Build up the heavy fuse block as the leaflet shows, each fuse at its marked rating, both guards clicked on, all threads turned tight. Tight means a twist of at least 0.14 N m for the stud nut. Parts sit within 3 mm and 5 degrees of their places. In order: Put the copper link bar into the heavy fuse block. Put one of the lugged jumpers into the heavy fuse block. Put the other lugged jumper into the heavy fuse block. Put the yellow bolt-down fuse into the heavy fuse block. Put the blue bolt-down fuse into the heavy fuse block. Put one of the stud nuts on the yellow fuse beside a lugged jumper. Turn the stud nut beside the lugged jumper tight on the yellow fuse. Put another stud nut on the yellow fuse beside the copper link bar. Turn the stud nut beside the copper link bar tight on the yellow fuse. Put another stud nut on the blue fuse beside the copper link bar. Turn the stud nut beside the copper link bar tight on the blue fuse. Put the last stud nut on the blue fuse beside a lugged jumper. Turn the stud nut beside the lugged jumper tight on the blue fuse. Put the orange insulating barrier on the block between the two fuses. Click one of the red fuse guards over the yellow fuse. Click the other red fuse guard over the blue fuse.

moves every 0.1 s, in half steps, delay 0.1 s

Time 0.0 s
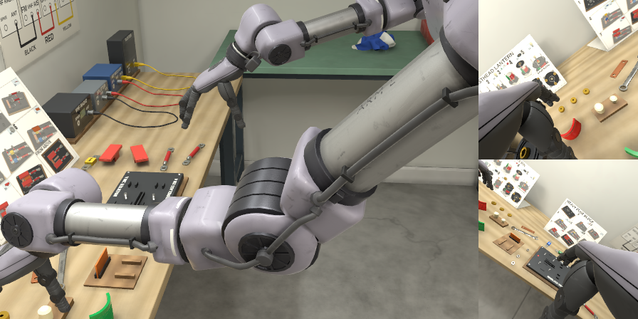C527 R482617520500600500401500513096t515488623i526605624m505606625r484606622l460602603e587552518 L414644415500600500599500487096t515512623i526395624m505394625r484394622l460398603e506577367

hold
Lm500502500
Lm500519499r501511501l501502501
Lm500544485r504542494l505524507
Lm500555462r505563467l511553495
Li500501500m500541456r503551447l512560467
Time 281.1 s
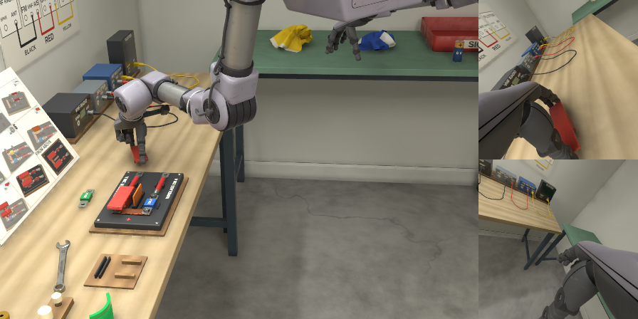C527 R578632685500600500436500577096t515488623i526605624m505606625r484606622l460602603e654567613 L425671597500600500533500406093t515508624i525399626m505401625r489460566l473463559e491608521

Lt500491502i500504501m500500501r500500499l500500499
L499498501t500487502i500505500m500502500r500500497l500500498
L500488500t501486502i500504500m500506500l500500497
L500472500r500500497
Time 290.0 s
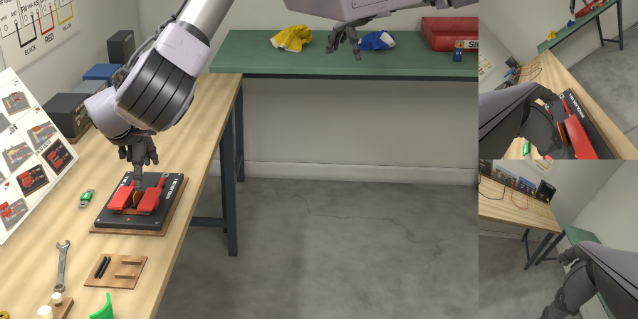C527 R578632685500600500436500577096t515488623i526605624m505606625r484606622l460602603e654567613 L441649530506600500490501401096t515512623i526395624m505394626r489460566l473463560e467570439

L477438534
L483450528
L491474514
hold
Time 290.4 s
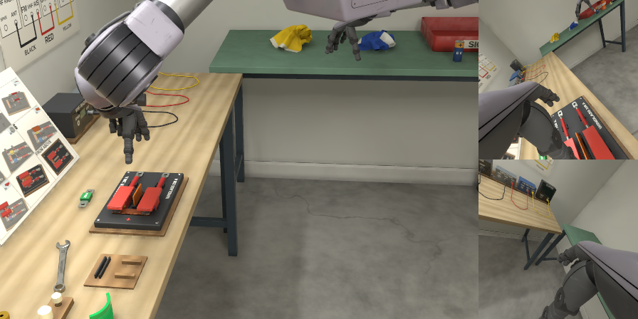C527 R578632685500600500436500577096t515488623i526605624m505606625r484606622l460602603e654567613 L436637536506600500490501401096t515512623i526395624m505394626r489460566l473463560e455561441

hold
hold
hold
hold
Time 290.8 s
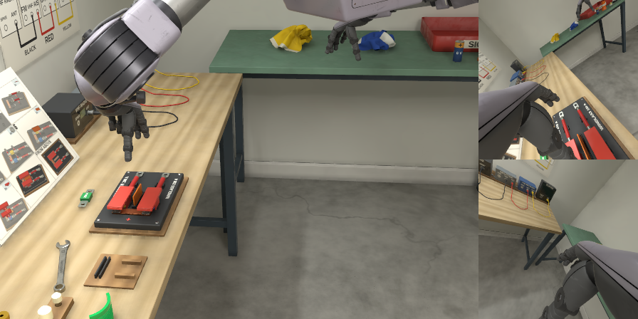C527 R578632685500600500436500577096t515488623i526605624m505606625r484606622l460602603e654567613 L436637536507600500490501401096t515512623i526395624m505394626r489460566l473463560e454560441

hold
hold
hold
hold
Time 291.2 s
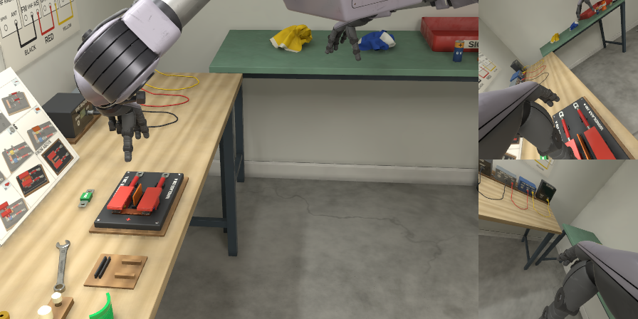C527 R578632685500600500436500577096t515488623i526605624m505606625r484606622l460602603e654567613 L436637536507600500490501401096t515512623i526395624m505394626r489460566l473463560e454560441

done
